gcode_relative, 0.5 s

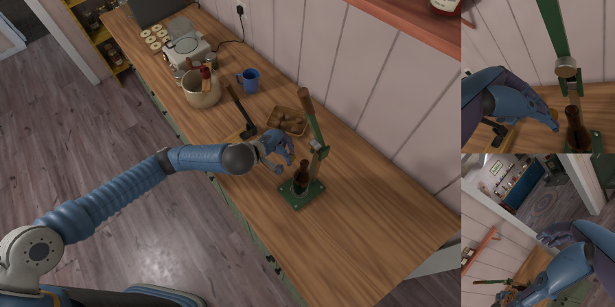R 629 -107 785, 4 98 -18, 94 -10 -32, 116, tips 15 -27 139, 23 111 142, 6 111 142, -11 111 137. L 678 678 275, 48 13 -87, -17 -96 -24, 14, tips 16 -14 144, 15 -51 143, 7 -36 73, -9 -34 63. Camera 679 240 1036, -22 47 -85, 97 19 -14

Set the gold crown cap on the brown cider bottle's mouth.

T1 G91 G1 X0.0 Y0.1 Z0.0
T2 G91 G1 X12.7 Y1.3 Z0.6 A0.0 B-0.2 C0.6 S0.0
